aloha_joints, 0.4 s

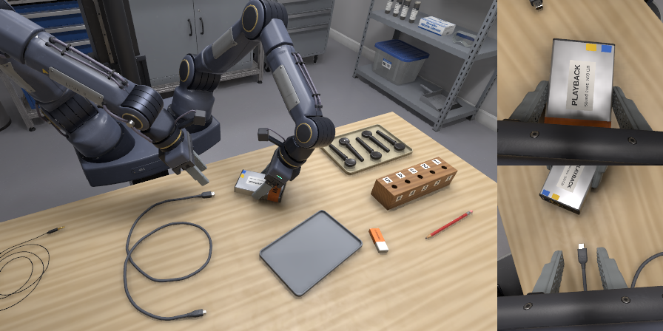R joints -8 27 21 109 -15 35 -33, 436 13 82, 17 44 -88, 93 -37 0, 40. L joints -2 47 -4 74 3 82 42, 492 155 18, -39 -32 -86, -64 76 0, 75. Torso joints 395. Camera 980 -216 626, -62 42 -66, 54 84 2
[-0.039, 0.820, -0.073, 1.286, 0.054, 1.431, 0.731, 0.68, -0.142, 0.473, 0.369, 1.896, -0.255, 0.608, -0.571, 0.36, 0.395]

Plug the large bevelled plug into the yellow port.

[-0.044, 0.813, -0.072, 1.278, 0.055, 1.446, 0.737, 0.59, -0.142, 0.473, 0.369, 1.896, -0.255, 0.608, -0.571, 0.36, 0.395]
